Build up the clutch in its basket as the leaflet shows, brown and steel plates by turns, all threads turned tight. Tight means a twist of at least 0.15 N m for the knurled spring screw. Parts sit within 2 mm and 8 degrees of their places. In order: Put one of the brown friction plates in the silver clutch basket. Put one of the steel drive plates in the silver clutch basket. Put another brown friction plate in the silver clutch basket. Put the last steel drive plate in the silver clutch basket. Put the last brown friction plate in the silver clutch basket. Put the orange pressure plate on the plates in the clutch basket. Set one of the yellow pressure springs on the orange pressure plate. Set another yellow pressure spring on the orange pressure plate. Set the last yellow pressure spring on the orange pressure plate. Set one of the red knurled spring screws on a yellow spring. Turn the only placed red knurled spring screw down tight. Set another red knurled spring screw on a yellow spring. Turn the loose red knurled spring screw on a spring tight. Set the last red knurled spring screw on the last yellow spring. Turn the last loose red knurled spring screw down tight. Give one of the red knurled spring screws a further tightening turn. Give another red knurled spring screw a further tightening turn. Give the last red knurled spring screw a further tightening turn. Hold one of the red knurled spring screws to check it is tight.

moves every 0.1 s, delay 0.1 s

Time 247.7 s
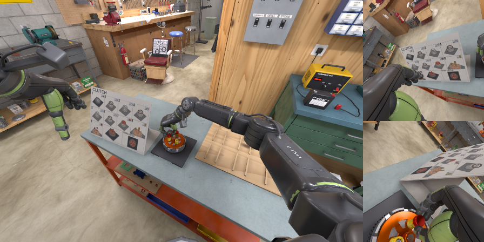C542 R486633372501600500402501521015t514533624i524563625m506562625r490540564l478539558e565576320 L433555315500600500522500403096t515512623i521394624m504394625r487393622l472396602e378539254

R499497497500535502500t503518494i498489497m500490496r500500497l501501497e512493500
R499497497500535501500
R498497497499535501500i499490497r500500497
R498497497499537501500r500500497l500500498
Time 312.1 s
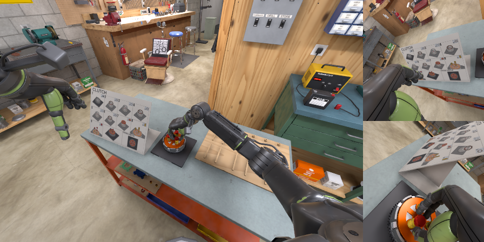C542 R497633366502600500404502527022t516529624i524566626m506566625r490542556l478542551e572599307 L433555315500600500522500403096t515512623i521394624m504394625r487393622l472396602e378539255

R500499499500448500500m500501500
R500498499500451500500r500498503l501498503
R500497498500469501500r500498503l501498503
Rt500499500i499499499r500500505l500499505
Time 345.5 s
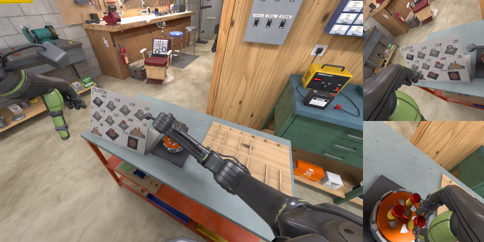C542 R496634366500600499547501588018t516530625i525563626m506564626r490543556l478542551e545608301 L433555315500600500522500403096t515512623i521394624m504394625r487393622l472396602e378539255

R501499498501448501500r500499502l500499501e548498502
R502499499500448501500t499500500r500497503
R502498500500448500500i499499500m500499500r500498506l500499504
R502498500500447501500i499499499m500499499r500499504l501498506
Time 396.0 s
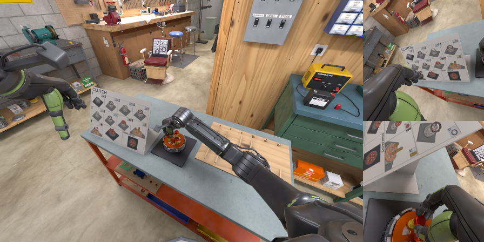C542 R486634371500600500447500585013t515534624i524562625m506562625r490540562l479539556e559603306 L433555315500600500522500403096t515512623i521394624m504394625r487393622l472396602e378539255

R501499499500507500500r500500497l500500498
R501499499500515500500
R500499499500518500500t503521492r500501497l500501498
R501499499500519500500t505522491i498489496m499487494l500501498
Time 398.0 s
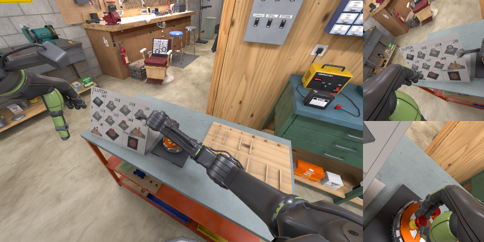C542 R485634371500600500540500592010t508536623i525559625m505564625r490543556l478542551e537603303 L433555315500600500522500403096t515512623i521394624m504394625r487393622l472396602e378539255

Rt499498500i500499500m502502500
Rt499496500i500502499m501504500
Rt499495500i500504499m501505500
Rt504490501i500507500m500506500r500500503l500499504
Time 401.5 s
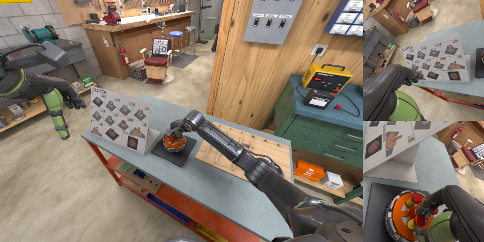C542 R496634366500600499447501585018t515531625i524564626m507564626r490540566l479539560e569606302 L433555315500600500522500403096t515512623i521394624m504394625r487393622l472396602e378539255

R501499499500515500500t501512496i499492497m499493497r500500499l500500499e493502500
R500499499500518500500t503523491i498486495m499487494r500500497l501500497
R500499499500519500500t503523491m499486494
R501499499500519500500t505523491r500500497l501501497
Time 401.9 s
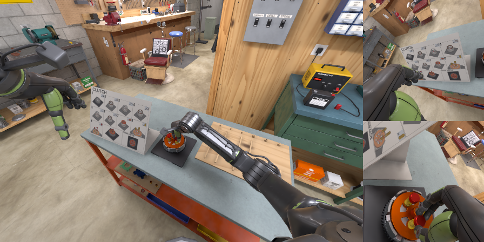C542 R496634366500600499463501593014t514533624i524562625m506563625r490540565l479539559e567607302 L433555315500600500522500403096t515512623i521394624m504394625r487393622l472396602e378539255

R501498499500518500500t506525489i497486495m499486494r500500497l501501497
R501498499500519499500t508528488i497485495m499485493
R501498499500519499500t510529487i496484494m499484493r500500497l500500498
R501498499500519500500r500500497l500500498
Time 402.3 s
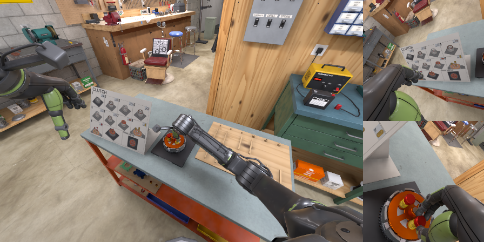C542 R496634365500600499490501599012t510534623i525561625m505562625r491540561l479540555e561609301 L433555315500600500522500403096t515512623i521394624m504394625r487393622l472396602e378539255

R502498499500519500500l500500498
R502499499500519500500t512529487r499501498l500501498
R502499499499519500500
R502498499499519500500
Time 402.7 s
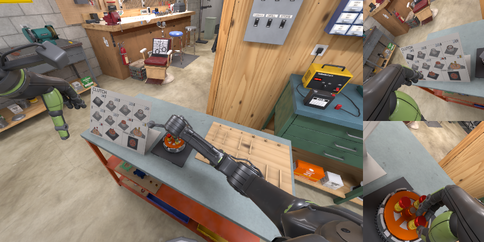C542 R496634365500600500517500598012t510534623i524561625m505562625r490540558l479540553e554610300 L433555315500600500522500403096t515512623i521394624m504394625r487393622l472396602e378539255

R502499499500518499500t513529487r500501499l500501499
R502499499500511499500
Re497496503
Rt514530487r500501499
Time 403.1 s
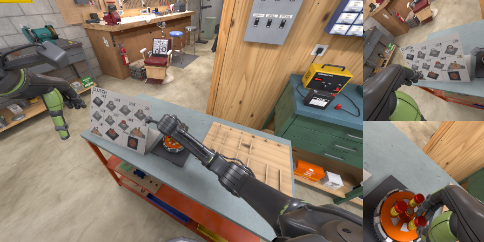C542 R496634366500600500539500592012t510534623i524560625m505562625r490541557l478541551e547609300 L433555315500600500522500403096t515512623i521394624m504394625r487393622l472396602e378539255

hold
Rt511523491i497488496m500488495
R502499499500495500500t504508498i499496499m500496499
R502499499500487500500t500499500i500501500m500501500r500499501
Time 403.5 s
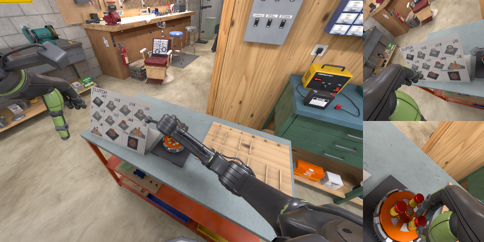C542 R496634366500600500540500592012t510534623i524561625m505562625r490542556l478541551e547609301 L433555315500600500522500403096t515512623i521394624m504394625r487393622l472396602e378539255

R503499499499476500500t500497500i500503500m500503500
R503499499499466500500t500496500i500504500m500505500
R502499499500461501500
R501499499501460501500i500502500m500501500
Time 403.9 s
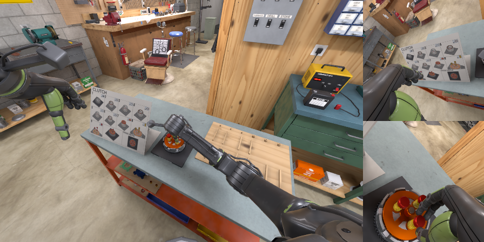C542 R497634366501600499509501600019t510531624i525564626m505565625r490541557l478541551e556610301 L433555315500600500522500403096t515512623i521394624m504394625r487393622l472396602e378539255

R501499499501460500500t500498500l500500501
R501499499501463500500t503498500m501499500r500500503l501498502
R501498499500476501500i499500500m501500500r500500504l501497503
Rt503499501l501497503
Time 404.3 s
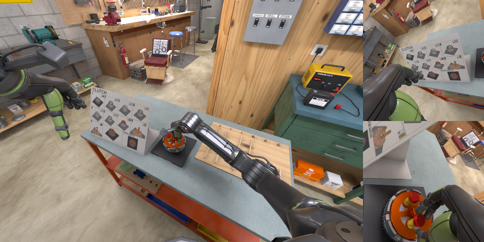C542 R497634366501600500454501589023t510528624i525566626m505566625r490541558l478541552e568607302 L433555315500600500522500403096t515512623i521394624m504394625r487393622l472396602e378539255

Rr500500502l500500504
R500499499t502500501r500500502
Rt502506500i500494500m501495500r500499505l500501504
Rl500500503
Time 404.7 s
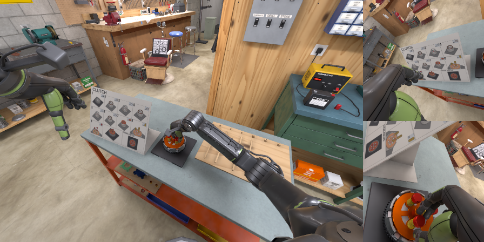C542 R497634366501600499447501585024t513527625i524566626m506566625r490541562l479539556e569606302 L433555315500600500522500403096t515512623i521394624m504394625r487393622l472396602e378539255

R500500499t501506500i500494500m500495500
Rt500501499i500497499m500499499
R501500498500501500500t501512496i499493497m499494497r500501499l500500499
R501500498500507500500t503524491i498488496m499489495r500500497l501500497e498500500
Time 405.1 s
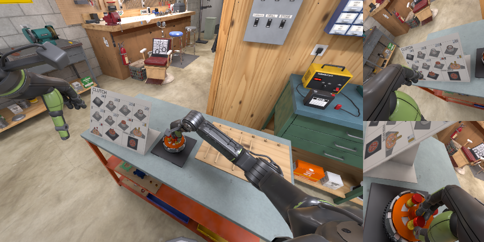C542 R496634366500600500447501585017t515531625i524562626m506563626r490540566l479539559e569606302 L433555315500600500522500403096t515512623i521394624m504394625r487393622l472396602e378539255

R500499498500515500500t504532486i497483493m499484492
R500499499500518500500t505530487r500500497
R500499499500519500500t506526489i497485494m500486494r500500497l501500498
R501499499500519500500t508528488m500485494l500500498
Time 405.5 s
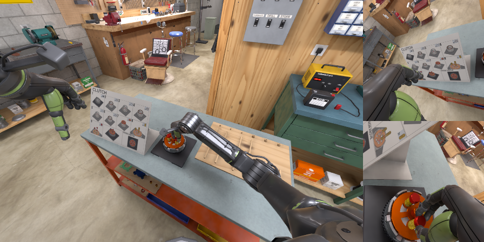C542 R496634365500600500463501593012t512534623i525560625m506562625r491540563l479539557e566608301 L433556315500600500522500403096t515512623i521394624m504394625r487393622l472396602e378539255

R501499499500519500500t509529487i496485495m499484493r500500497l500500498
R501499499500519500500t510529487m499483492r500500497l500500498
R501499499500519500500t511529487l500501498
R502499499499519500500t513529487i496486494r499501497l500501498
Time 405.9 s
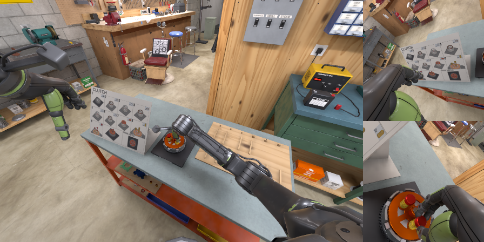C542 R496634365500600500490500599012t509534623i525559625m505563625r491540560l479539554e560610300 L433556315500600500522500403096t515512623i521394624m504394625r487393622l472396602e378539255

R502499499499519500500
R502499499499519500500e484498503
R502499499500519499500t517529487m499482491r500501499l500501499
R502499498500519499500
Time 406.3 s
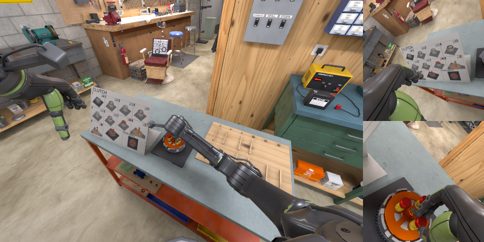C542 R496634366499600500517500599011t507535623i524559625m507563625r490541557l479540552e554610300 L433556315500600500522500403096t515512623i521394624m504394625r487393622l472396602e378539255

R502499498499518500500
R502499498499512500500t518529487m498481491r500502499l500501499
hold
Rt520530486i497486494
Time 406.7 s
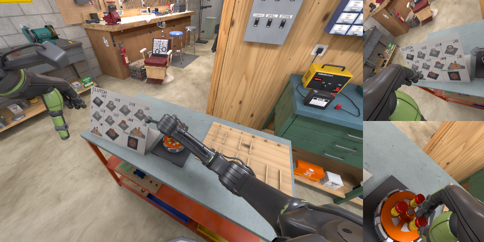C542 R496634366500600500540500592011t507535623i524559625m508564625r490542556l478541551e547609300 L433555315500600500522500403096t515512623i521394624m504394625r487393622l472396602e378539254

hold
R502499498499499500500t514523491i497489496m497485493
R502499498499494500500t505508498i498496499m498495498
R502499498500488500500t499499500i499501500m500501500
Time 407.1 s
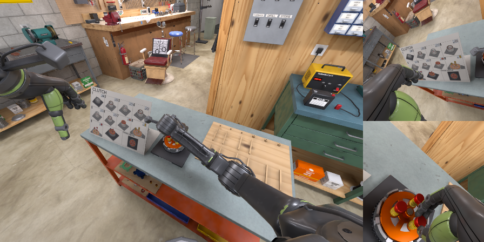C542 R496634366500600500540500592012t509535623i525559625m509564625r490543556l478542551e547609300 L433555315500600500522500403096t515512623i521394624m504394625r487393622l472396602e378539255

R503499498500477500500t499497500i499503500m501503500
R503500499500466500500t499495500i500504500m501505500
R502500499500461500500
R502499499500460500500m500502500
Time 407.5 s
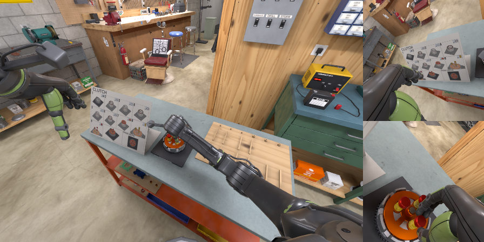C542 R496634366500600500509500600019t508531623i525563626m509567626r490543556l478542551e556610300 L433555315500600500522500403096t515512623i521394624m504394625r487393622l472396602e378539255

R501498500500460501500i499501499m500499500e532490505
R500498500501463501500i499500499m501499500
R501498500501477501500
R501499499500491501500t502499500m499499500r500498502l500499502
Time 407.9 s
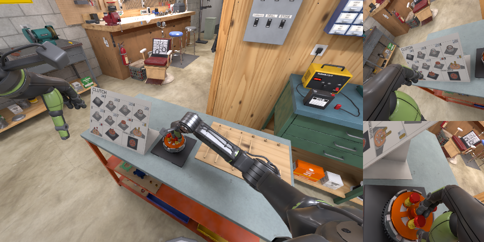C542 R496634366501600500454501589023t507529623i524565625m509568625r490543556l478542551e568607302 L433555315500600500522500403096t515512623i521394624m504394625r487393622l472396602e378539255

Rt505499501i500501501r500499504l500499503
Rt506499501m498499500r500497505l501498506
Rt506504501i499496501m498494500r500499508l501498507
R501498500i499495500r500499507
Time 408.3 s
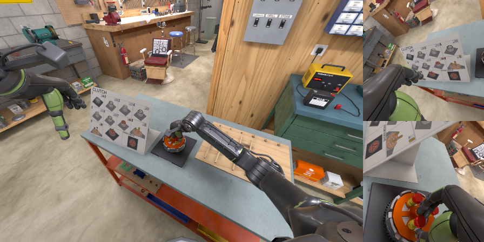C542 R496634365500600500447500585024t512528624i524566625m508567625r490541559l478541554e570606302 L433555315500600500522500403096t515512623i521394624m504394625r487393622l472396602e378539255

R502498500t502505500i500494500m499494500
Rt501500500i500498499m500498499
R502498499500501500500t501512496i499493497m500494497r500500499l500500499
R501498498500508500500t502524491i497487495m499489494r500500497l500500497
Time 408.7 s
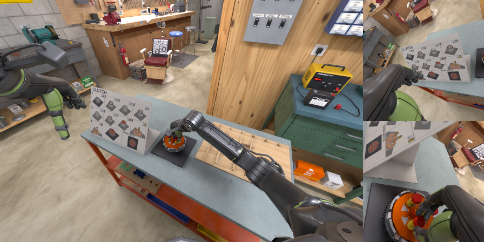C542 R496634366500600500447500585017t515530625i524562626m506562626r490540566l479539559e570606302 L433555315500600500522500403096t515512623i521394624m504394625r487393622l472396602e378539255

R501498498500515500500t503531486i497482493m499485492l501500497
R501498499500518500500t503529487m499485493r500500497
R501498499500519500500r500500497l501501498
R501498499500519500500t506528488l501501498
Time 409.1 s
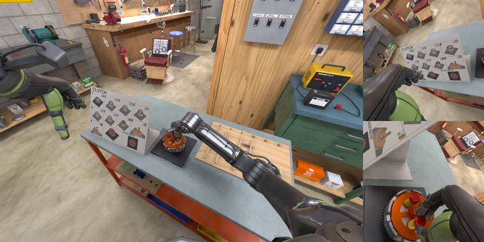C542 R496634365500600499463501593013t513534623i525561625m506562625r490540563l479539556e567608301 L433555315500600500522500403096t515512623i521394624m504394625r487393622l472396602e378539255

R501498499500519500500r500500497l500500498
R502498499500519499500t509528488r500500497l500500498
R502498499500519499500
R502498499500519500500t511528487m499484492r500501497l500501498
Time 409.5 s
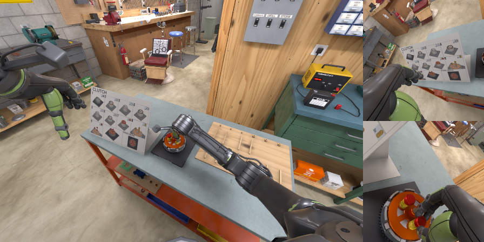C542 R496634365500600500490500599012t510534623i525559625m506562625r490540560l479540554e561609300 L433555315500600500522500403096t515512623i521394624m504394625r487393622l472396602e378539255

R502498499500519500500
R502498499499519500500t514527488m500483492e484497503
R502498500499519500500
R502498499500519499500t517527489r499501499l500501499
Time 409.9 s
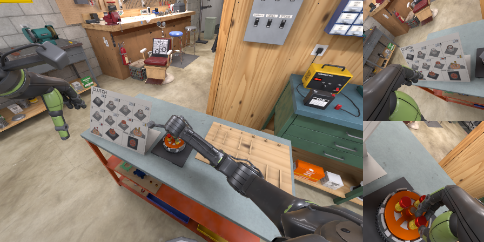C542 R496634365500600500517500598010t507536622i526558624m505563625r491541557l479541552e554610300 L433555315500600500522500403096t515512623i521394624m504394625r487393622l472396602e378539255

R502498499500518499500
R502498499499512500500t519527488m498482491r499501499
hold
Rt520528487i495486494r500502499
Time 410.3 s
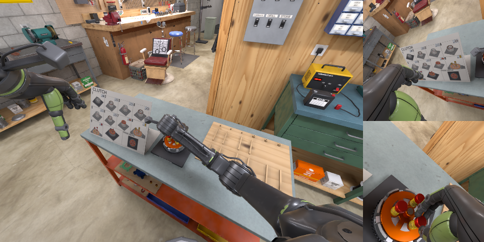C542 R496634366500600500539500592010t506536622i526558624m507563625r490542556l478542551e548609301 L433555315500600500522500403096t515512623i521394624m504394625r487393622l472396602e378539255

hold
R503498499500500500500t515522492i496489496m500486494r500501500
R503498499500495500500t506507498i498496498m500495498r500499500
R503498499500488500500t500499500i500501500m500501500
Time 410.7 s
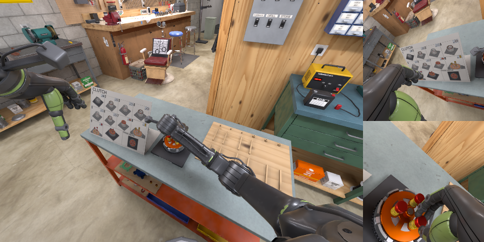C542 R496634366500600500540500592010t507536622i526558624m506563625r490543556l478542551e547609300 L433555315500600500522500403096t515512623i521394624m504394625r487393622l472396602e378539255

R503498499500476500500t500497500i500503500m500503500
R503498499500466500500t500496500i501505500m500505500
R503499499500461500500
R502499499500460500500m500501500
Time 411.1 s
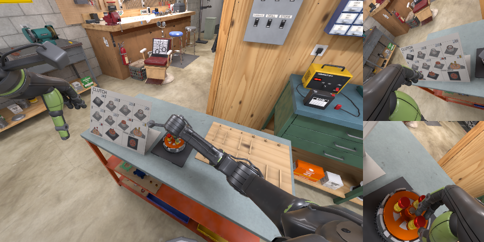C542 R496634366500600500509500600017t507532623i526562625m506566625r490542556l478542551e556610301 L433555315500600500522500403096t515512623i521394624m504394625r487393622l472396602e378539255

R501499499501460500500t500499500m500498500e532490505
R500498500501463501500
R501498499500476501500
Rt501498500i499500500r500499502l500499501
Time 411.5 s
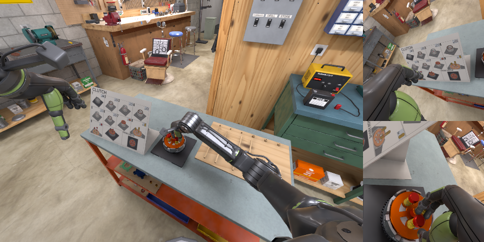C542 R497634366501600500454501589020t507530623i527564625m506566625r490542556l478542551e568606302 L433555315500600500522500403096t515512623i521394624m504394625r487393622l472396602e378539255

Rt505497501i498501500r500499504
R500499499l501498505
Rt507503502i498497501m501495500r500499508l501498508
Rt505503501r500499507
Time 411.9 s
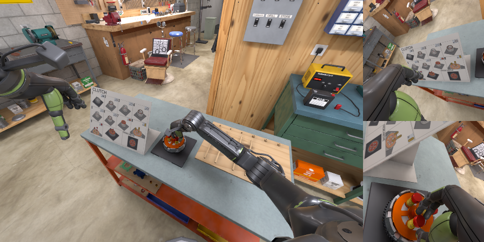C542 R497634366501600499447501585022t510528623i525565625m506566625r490541559l478540553e570606303 L433555315500600500522500403096t515512623i521394624m504394625r487393622l472396602e378539255

R500500499t503504500i499496500m500495500
Rt501505500i499501500m500501500
R500500498500501500500t501505499i499496499m500497499
R500500498500507500500t502517495i498490497m500491496r500501498l500501498
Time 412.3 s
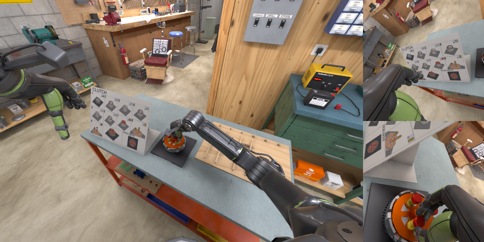C542 R496634366500600499447501585017t514531624i524563626m506562626r490540566l479539560e570606302 L433555315500600500522500403096t515512623i521394624m504394625r487393622l472396602e378539255

R500500499500514500500t504527489i498483494m499485493r500500497l501500497
R500499499500518500500t505530486i497483493m499483492l501500497
R500499498500519500500t506530486i497483494r500500497l501500497
R500499499500519500500r500500497
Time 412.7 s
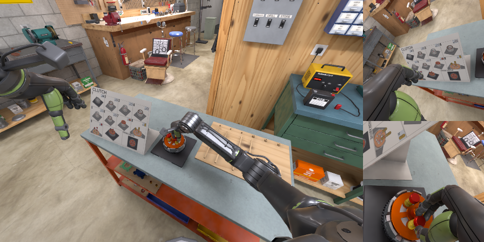C542 R496634366500600500462501593013t512533624i525561625m506562625r490540563l479539557e567607302 L433555315500600500522500403096t515512623i521394624m504394625r487393622l472396602e378539255

R501499499500519500500t509530487m499483492l500500498
R501499499500519500500t511530487i496486494r500500497l500500498
R501499499499519500500
R501499499499519500500t514530487m498482492r500501497l500501498
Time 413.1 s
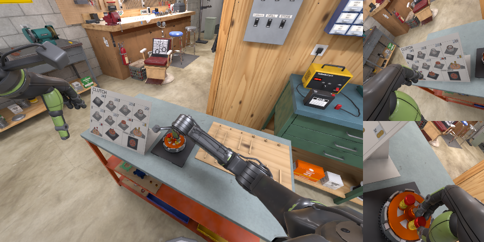C542 R496634366500600500489500599012t508534623i525559625m507562625r490540560l479539554e561609301 L433555315500600500522500403096t515512623i521394624m504394625r487393622l472396602e378539255

R502499498500519500500
R502499498500519499500t516530487i497487495m499481491l500501498
R502499498499519499500t517530487m500481491r499501498
R501499499499519500500e482495503
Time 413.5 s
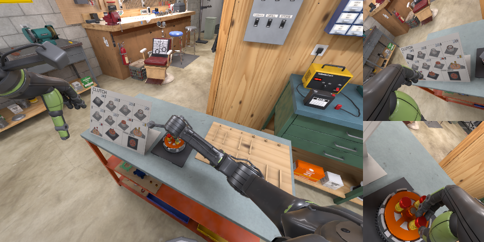C542 R496634365500600500517500599010t506535623i525558625m505563626r490541558l479540552e553610300 L433555315500600500522500403096t515512623i521394624m504394625r487393622l472396602e378539254

R501499499499518500500t519529487i496486494m498480490r500501499l500501499
R501499498500512500500
Rt522529487r500502499
hold
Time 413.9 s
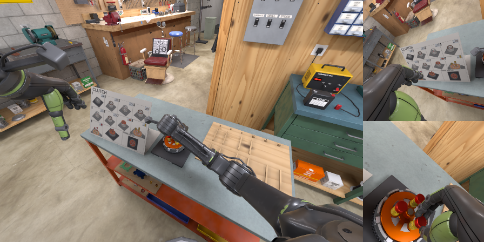C542 R496634366500600500539500592009t505536622i525557624m508563626r490542556l478541551e547609300 L433556315500600500522500403096t515512623i521394624m504394625r487393622l472396602e378539254

Rt524529486m497479489
Rt515523491i497490496m497484492
Rt507508498i498497499m499494498
Rt500499500i500501500m501501500r500499500
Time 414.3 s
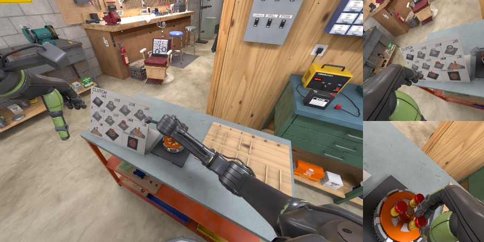C542 R496634366500600500540500592009t505536622i526557624m506563625r490543556l478542551e547609300 L433556315500600500522500403096t515512623i521394624m504394625r487393622l472396602e378539254

Rt500496500i500503500m501503500
R502499499t501494500i500505500m501504500
Rt506489501i500508500m500506499r500499504l500499504
Rt507492502i498509500l500499503
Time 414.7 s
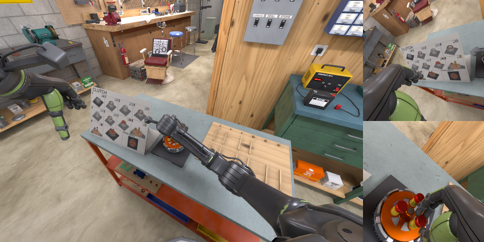C542 R496634366500600500540500592018t505532622i526562625m508568626r490542556l478541551e547609301 L433556315500600500522500403096t515512623i521394624m504394625r487393622l472396602e378539255

Rt507495502i497507501m499501500r500498507l501498506
R501497500t505499501i498502501m499498500r500499505l500500503
R501491500500499500500i499499500m499497500r500500504l500500503
R501485500500497500500i500498500r500500502l500500502
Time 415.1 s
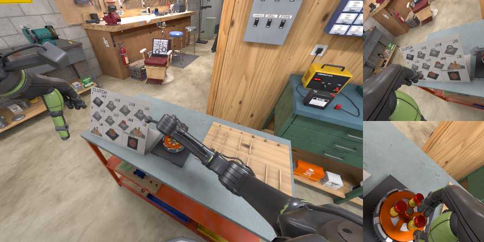C542 R496634366500600500540500592030t513525624i524570626m507570625r490540563l478540556e547609301 L433556315500600500522500403096t515512623i521394624m504394625r487393622l472396602e378539255

R501485501500491500500t501500500r500500502
R502489502500485500500r500500502
R502494505500482500500l501500501
R502497508500481500500r500500501
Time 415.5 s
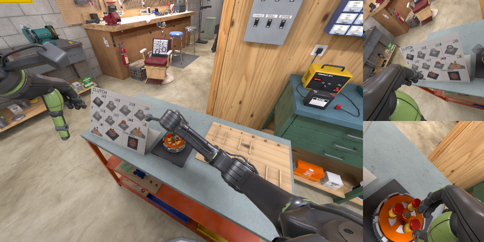C542 R496629367500600500525500597028t514525624i524568626m506568625r490541565l478540558e550608302 L433556315500600500522500403096t515512623i521394624m504394625r487393622l472396602e378539255

R501498509500481500500
R501499510500481501500l500499501
R501499510500481501500
R501499510501481500500
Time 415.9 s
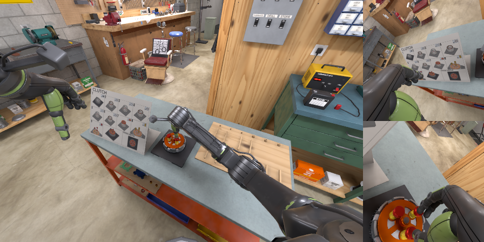C542 R496628371500600499497501600028t515525624i524568626m506568625r490540566l479539559e555606304 L433556315500600500522500403096t515512623i521394624m504394625r487393622l472396602e378539255

R501499510501482500500
R502499510500482501500
R502499509500481501500
R501501508501482500500
